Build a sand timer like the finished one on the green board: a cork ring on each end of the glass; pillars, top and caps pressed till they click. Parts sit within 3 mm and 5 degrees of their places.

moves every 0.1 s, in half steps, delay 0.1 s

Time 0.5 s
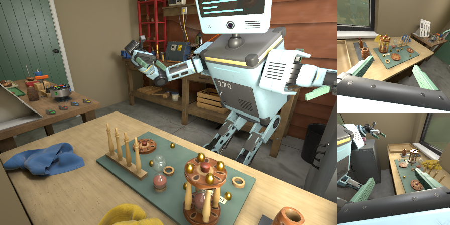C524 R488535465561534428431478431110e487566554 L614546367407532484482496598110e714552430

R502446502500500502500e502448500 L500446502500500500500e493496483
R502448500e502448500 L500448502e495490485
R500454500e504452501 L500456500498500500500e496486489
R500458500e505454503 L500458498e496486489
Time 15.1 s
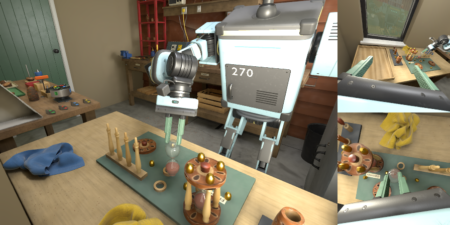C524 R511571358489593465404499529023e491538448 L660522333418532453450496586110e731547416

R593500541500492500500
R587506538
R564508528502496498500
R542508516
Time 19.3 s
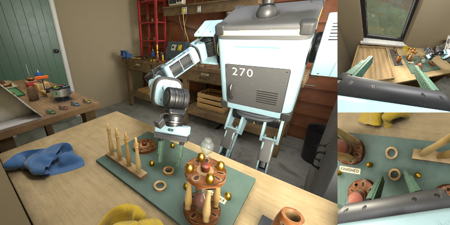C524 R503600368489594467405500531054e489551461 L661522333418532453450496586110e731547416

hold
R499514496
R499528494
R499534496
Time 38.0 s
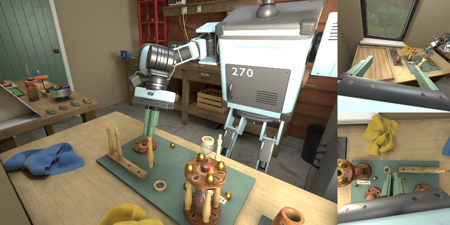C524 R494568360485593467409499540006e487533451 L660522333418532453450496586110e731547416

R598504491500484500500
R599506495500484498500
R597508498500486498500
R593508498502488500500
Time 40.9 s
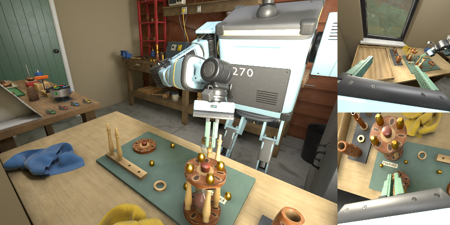C524 R533576357491592463403500523006e497540441 L661522334418532453450496586110e731548417

R500504502
R500502502504500499510
R500502502502500500509
hold
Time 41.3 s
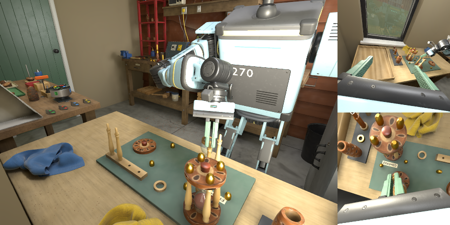C524 R533576358491593464403500523016e497540441 L661522333418532453450496586110e731548416

hold
hold
hold
R500484500
R498466500
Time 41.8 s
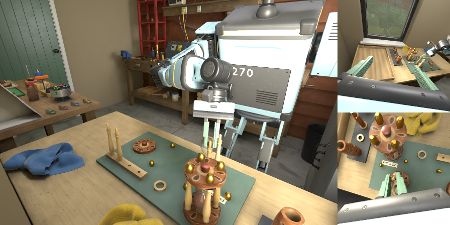C524 R533575358491593464403500523015e497540441 L660522333418532453450496586110e731547416

R494462501
R485470505
R461476511502502500500
R436476518502506500511
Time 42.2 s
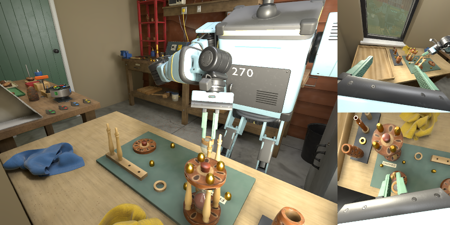C524 R529568359491593465403499523015e494536442 L661522333418532453450496586110e731547416

R417480524500508500500
R408484528500508500500
R404488531500510500500
R404490529500512500500
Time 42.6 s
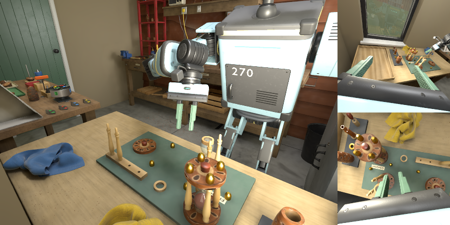C524 R509564365489593466404500530026e486533452 L660522333418532453450496586110e731547416

R404494529500512500500
R404496529502512500500
R404500531502512500500
R404502529500512500500
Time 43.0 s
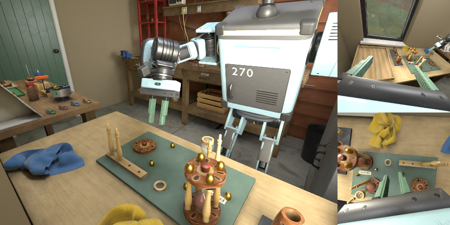C524 R488563371486594467408500538026e481532462 L661522333418532453450496586110e731547416

R404506529500512500500
R406512530500510500500
R412518527500508500500
R421522523500508502500
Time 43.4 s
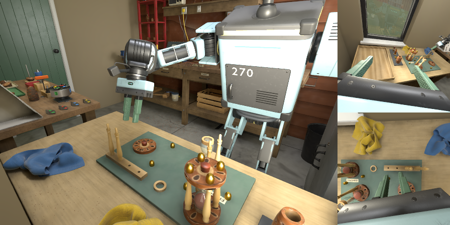C524 R468565377484594469411500545026e478532470 L661522333418532453450496586110e731547416

R442522517
R463518511
R483510505500500500500
hold
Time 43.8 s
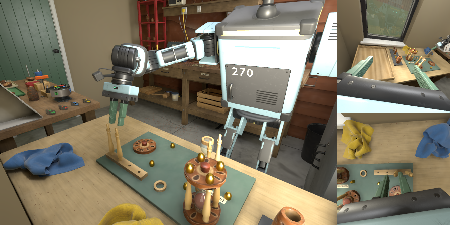C524 R458569380483594469412500547026e477532472 L660522333418532453450496586110e731547416

hold
hold
R499516496
R497532494
R499536496
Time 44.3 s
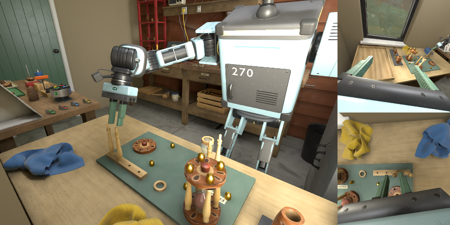C524 R458572380483594469412499547026e477534472 L661522333418532453450496586110e731547416

R500528498
R500516498
hold
hold
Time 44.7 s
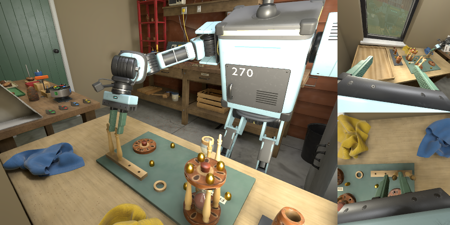C524 R458577379483594469412500547026e478535472 L661522333418532453450496586110e731547416

R500500500500500500474
hold
hold
hold
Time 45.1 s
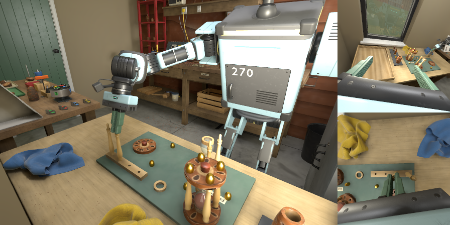C524 R458577379483594469412500547007e478535472 L661522333418532453450496586110e731547416

hold
hold
R500482502
R502466502
R512464500
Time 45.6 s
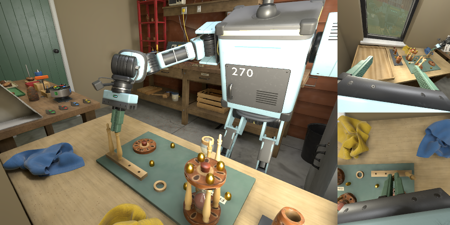C524 R458573379483593469412500547006e477534472 L660522333418532453450496586110e731547416

R530476498
R558482497500494500500e498492500
R583486496500488500500
R599490495500486500500
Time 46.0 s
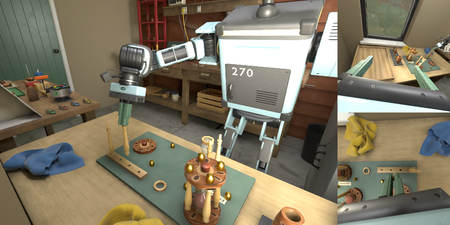C524 R470568379484593468410499543006e477532472 L660522333418532453450496586110e731547416

R607498494502484498500
R609500493502482498500
R607502494500480500500
R607502496500480500500
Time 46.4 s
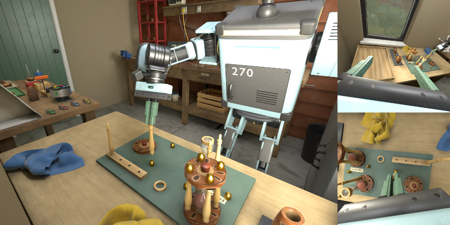C524 R494568377488594466405499531006e479535468 L660522333418532453450496586110e731547416

R607504496500480500500
R609506495500482500500
R607508494500484498500
R601508495502484498500
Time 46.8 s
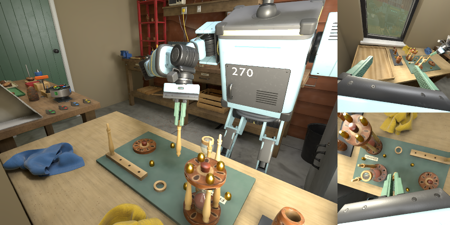C524 R517569376493593465402500518006e483538460 L661522333418532453450496586110e731547416

R593510497502486500500
R573508496500492500500
R548506497
R522502500
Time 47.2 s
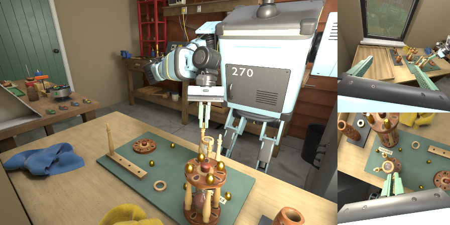C524 R533571376496594465401499511006e488540453 L661522333418532453450496586110e731547416

hold
R500500500
hold
R500502498
R500510498
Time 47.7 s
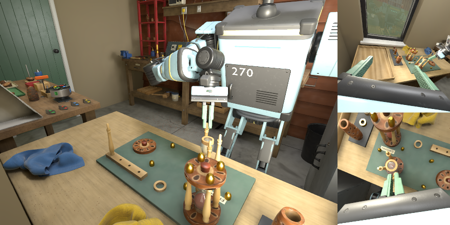C524 R534571376496594465401500511006e488540452 L660522333418532453450496586110e731547416

R500520500
R500524500
R498522500
R498514500
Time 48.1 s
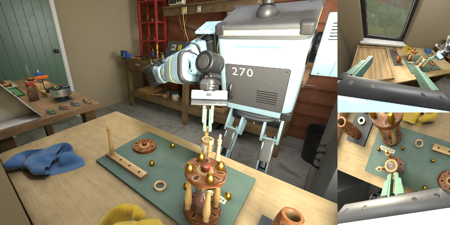C524 R534575376496594465401500511006e489542453 L661522333418532453450496586110e731547416

R500504500
hold
hold
R500512500
R500520500
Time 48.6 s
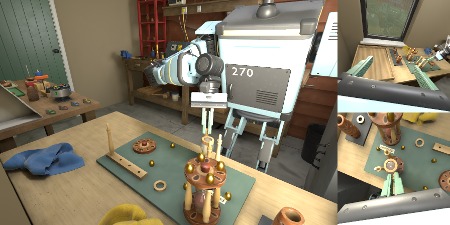C524 R534576376496594465401500511006e489542453 L661522333418532453450496586110e731547416

R500528500
R500534500
R498536500
hold
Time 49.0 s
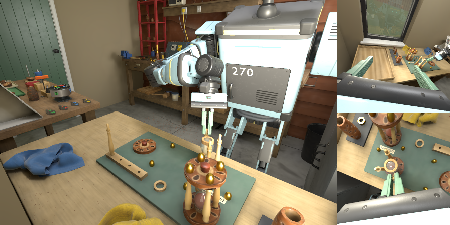C524 R534576376496593463401500511006e489543454 L661522334418532453450496586110e731547417

hold
R500520500
R500508500
R500504500
R500502500504500499510
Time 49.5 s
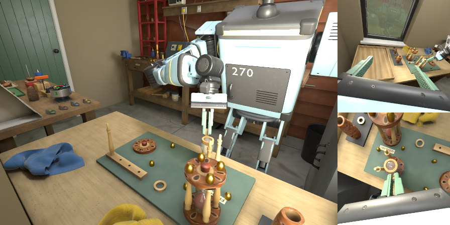C524 R534576376496593464401500511006e489543454 L660522333418533453450496586110e731547416

R500502500502500500509
hold
hold
hold
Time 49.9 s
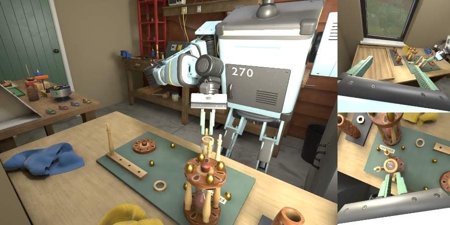C524 R534576376496593465401500511015e489543454 L661522333418532453450496586110e731547416

hold
R500482500
R498464500
R490462502
R478472504e487476505
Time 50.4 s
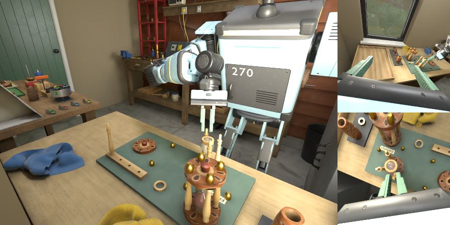C524 R534571376496593464401500511015e488540453 L661522333418532453450496586110e731547416

R451474507500504500500
R423478511500510500510
R403480514500514500500
R395484516500516500500
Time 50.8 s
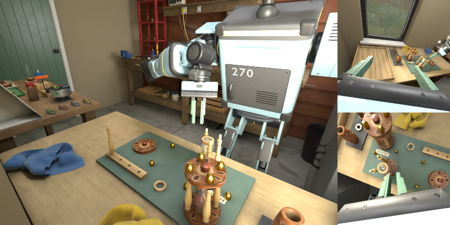C524 R521566377494593465401500516015e482536460 L661522333418532453450496586110e731548416

R393488516500518500500
R395492514500520500500
R393494514500522500500
R393496514500522502500
